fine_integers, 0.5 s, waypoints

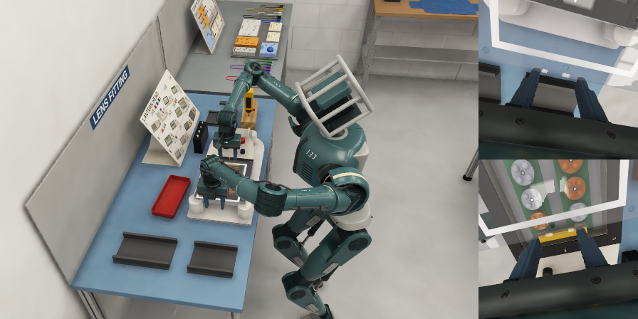R 404 -182 153, 0 -1 -100, 96 -28 1, 50. L 482 76 152, 0 2 -100, -96 28 0, 50. Base. Camera 497 1135 1364, -8 -73 -68, -99 13 -2
40378,-18248,15318,25052,18756,-79,5025,48209,7573,15203,-18790,25045,176,4993,0,0,0

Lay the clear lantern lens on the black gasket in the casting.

38681,-24576,13200,25140,18820,71,5015,46395,342,13137,-18850,25147,-101,4975,4,-3,0
